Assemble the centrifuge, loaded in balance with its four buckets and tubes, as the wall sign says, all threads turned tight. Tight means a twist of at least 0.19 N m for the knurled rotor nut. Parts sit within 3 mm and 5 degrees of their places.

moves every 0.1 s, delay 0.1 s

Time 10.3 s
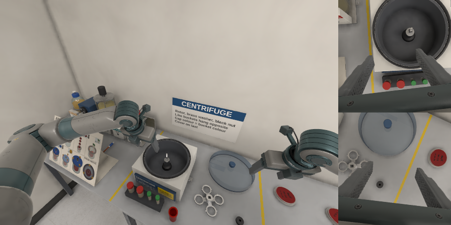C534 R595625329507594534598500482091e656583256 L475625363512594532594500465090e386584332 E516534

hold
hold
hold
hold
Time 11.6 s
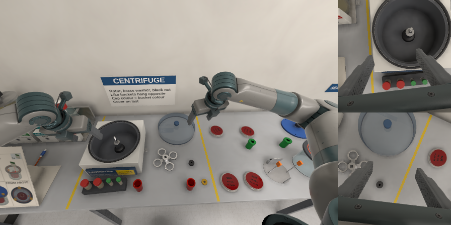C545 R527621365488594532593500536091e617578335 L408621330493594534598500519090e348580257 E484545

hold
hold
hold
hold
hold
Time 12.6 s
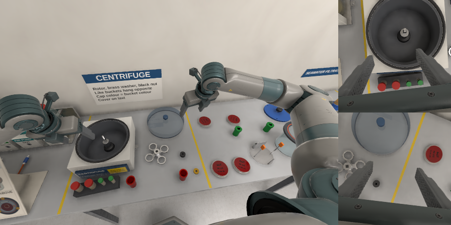C546 R532622368489594533595500532091e624576333 L413623329493594533598500521090e353584261 E482546

R571519509501517500500 L565527512501504500500e536516548
R570521508501517500500 L564529512501504500500e538514546
R570522508500517500500 L562530512501504500500
R569524508500518500500 L562532512500505500500
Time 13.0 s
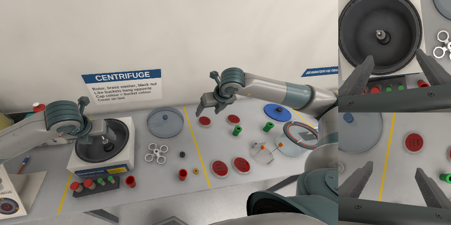C546 R554628371495594534599500514091e639572318 L433632333494594534599500517090e364589276 E482546

R569525508500518500500 L561533511500505500500
R569527507501517499500 L561535511501504500500
R568528508501517499500 L560536511501504499500
R567530507501517499500 L559537511501504499500
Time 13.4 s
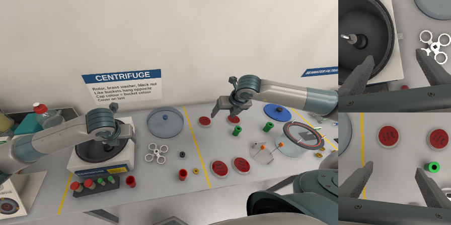C546 R576637375502594535600500495091e648566306 L453643338495594534599501512090e380597287 E482546

R565531507501517500500 L557539511501505499500
R563535506500517500500 L554543510501505500500
R560538506500517500500 L551545509501505500500
R549540505501516500500 L541545507e537527504
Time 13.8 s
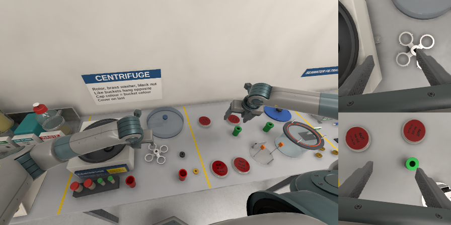C546 R597648378508594534597500476091e652562299 L471656342497594535600500507090e394605293 E482546

R536539503501513500500 L530542505501503499500e528524499
R521528501501509499500 L517530502e516517496
hold
hold
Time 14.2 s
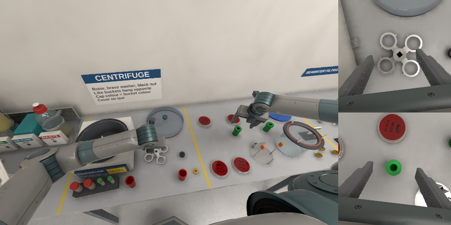C546 R608660379513594533593500463091e652563299 L480669344498594535600500504090e401611293 E482546

R500500498
hold
hold
hold
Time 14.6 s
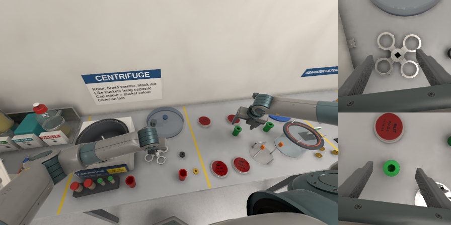C546 R609661379514593533592500462091e652564299 L481670344499593535600500504090e401612293 E482546

hold
hold
R498498498
L499499499
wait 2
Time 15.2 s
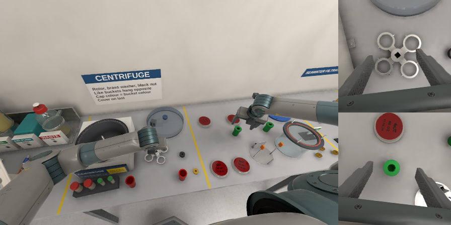C546 R608661379514593533592500462091e652564299 L481670344499593535600500504090e401612293 E482546

R499507503500500500475 L502509502500505500467
R498516507500500501471 L504519504499508500466
R498523507 L504527504499508500500
R498523505 L503528503500505500500
R498520502500500500500e494511508 L501524501
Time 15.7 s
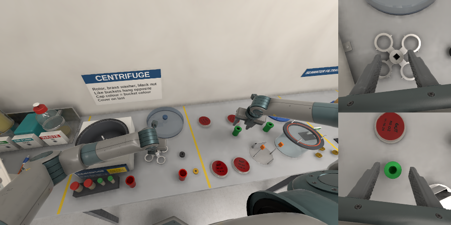C546 R608666381513594532592500462062e650568301 L482676345501594535600500497056e402613292 E482546

R499514500 L500519499
R499508499 L500511499
hold
hold
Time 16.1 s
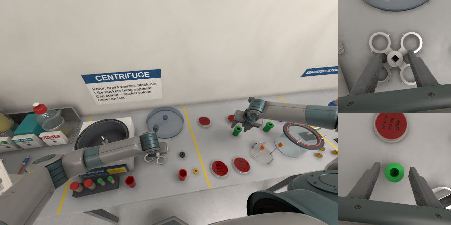C546 R608671381513594532592500462062e649569302 L482682346501594535600500496056e402615290 E482546

R500499499500500500460 L499500499500500500460
R500499499500500500460 L499499499500500500460
R499499499500500500460 L499499499500500500460
R499499499500500500490 L499499499500500500467
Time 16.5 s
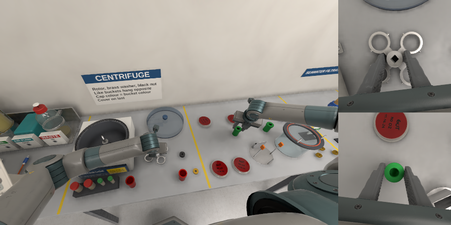C546 R608671381513594532592500462041e649569302 L482682346501594535600500496033e402615290 E482546

R499499499500500500490
R499499499500500500490
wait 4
R498487498 L499484499500497500500
R496475497 L498468499500493500500
R490458495 L495449499500487500500
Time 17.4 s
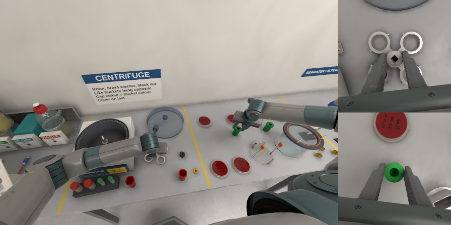C546 R608670381513594532592500462041e650568302 L482680346501594535600500497033e402614291 E482546

R482449492 L491438498500482500500
R476444490 L484433499500479500500e504482515
R474444489 L478432500500478500500e499472518
R476452489 L469436501500477500500e489456522
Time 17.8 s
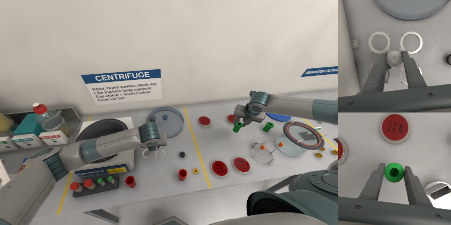C546 R602654379513594532592500462041e651563301 L479661346495594534599500517033e402608296 E482546

R480462492 L462439502500477501500e478438525
R487476494 L453445502500477501500e469427521
L446451502500476501500e463422514
L439460502500476500500e458422504
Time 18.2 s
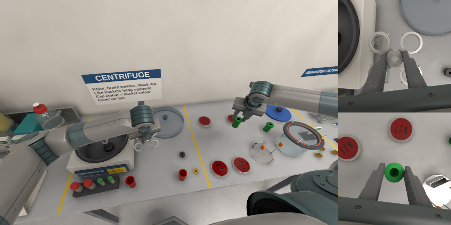C546 R596643377513594532592500462041e651562301 L467643347486594532591500541033e394587302 E482546

L434468503500476500500e457434494
L431476503500476500500e458454485
L430483503500476500500
L429491503500476500500
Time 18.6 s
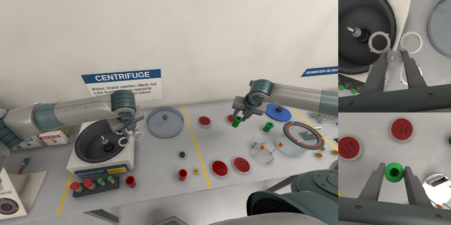C546 R596642377513594532592500462041e651562301 L446633348478594527577500563033e380570299 E482546

L428497503500477500500
L429504503500477500500
L433510502500478500500
L448517501500482501500
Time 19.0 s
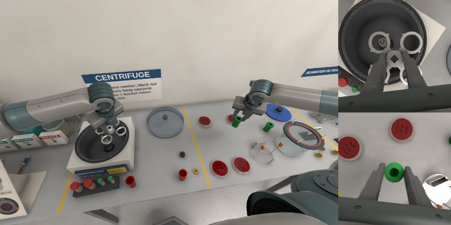C546 R596642377513594532592500462041e651562301 L424633349472594520559500581033e369569290 E482546

L465520500500488501500
L482516500
L491508499501497500500
L497503499
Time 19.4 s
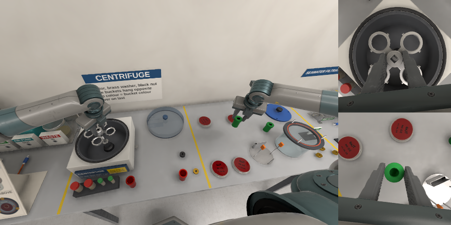C546 R597642377513594532592500462041e652562301 L413638350469594516547501588033e367572286 E482546

hold
L499499498500500500500
hold
L500502499
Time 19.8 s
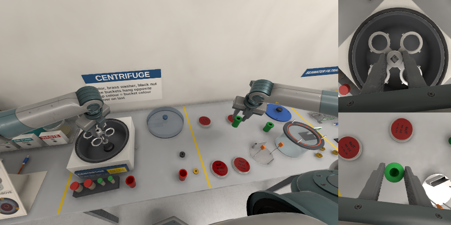C546 R596642377513594532592500462041e652562301 L412639350469594516546500589033e366572286 E482546

L501509501500499500500
L502514501
L501515501
L500514500
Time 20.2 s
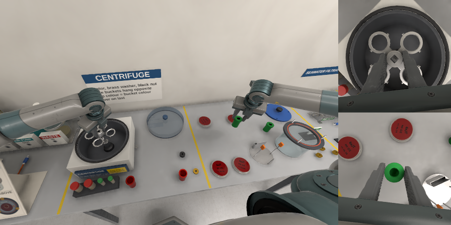C546 R596642377513594532592500462041e651562301 L413643351469594516546500589033e367574286 E482546

L500513499
L500514498
L500517498
L499519499
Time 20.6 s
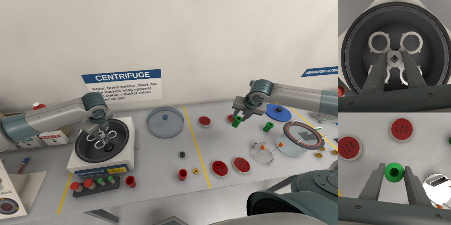C546 R596642377513594532592500462041e652562301 L413648351469594516546500589033e368577286 E482546

L499518499
L499517499
L500516498
L500516498
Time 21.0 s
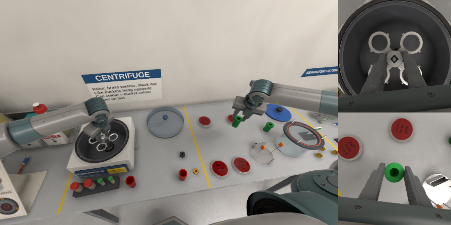C546 R596642377513594532592500462041e652562301 L413654351469594515546500589033e369580286 E482546

L500514498
L499510499
hold
hold
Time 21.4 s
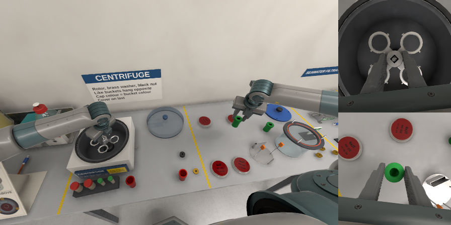C546 R596642377513594532592500462041e652562301 L413658351469594516546500589033e369582285 E482546

hold
L500500498500500500510
hold
hold
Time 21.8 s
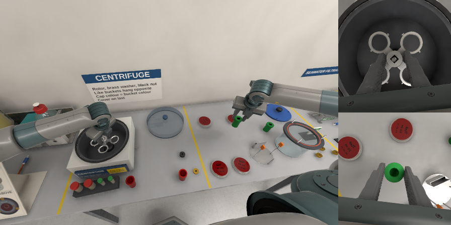C546 R596642377513594532592500462041e651562301 L413658351469594516546500589043e369583285 E482546

hold
L499497499
L499485499
L500472499
L506462497501503500503
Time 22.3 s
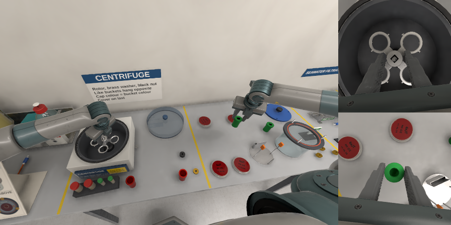C546 R596642377513594532592500462041e652562301 L413655351469594516546500589043e369581286 E482546

L515461495500507500510
L536471490500515500500e509484514
L557483486500523500507
L572494482500529500500
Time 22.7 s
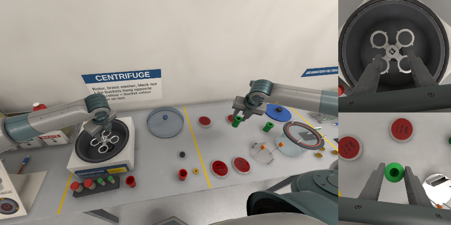C546 R597642377513594532592500462041e652562301 L422645349471594520557500582060e370576289 E482546

L579500481500531500508
L582504480500532500500
L582506479500533500507
L582507478500533500500
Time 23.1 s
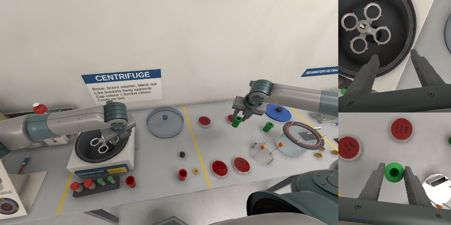C546 R596643377513594532592500462041e651562301 L448646343479594529582500557075e381578298 E482546

L582508478500533499508
L583510478500533499500
L583511478500533499507
L583512478500533500500
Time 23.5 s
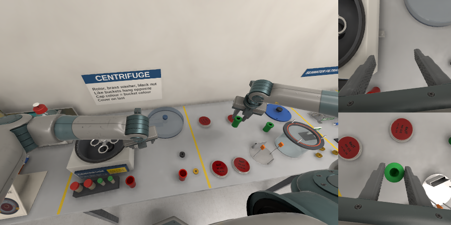C546 R596642377513594532592500462041e651562301 L475649337491594534597500523090e396581306 E482546

L582514478500533500500
L582516477500533499500
L581518477500533499500
L580521477500533499500
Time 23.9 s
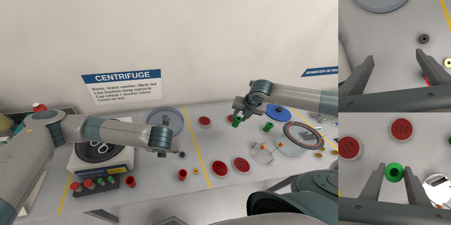C546 R596643377513594532592500462041e651562301 L501654330504594535599501487090e414583312 E482546

L579524477500533499500
L576530477500533499500
L571535479500532499500
L557539482500529499500
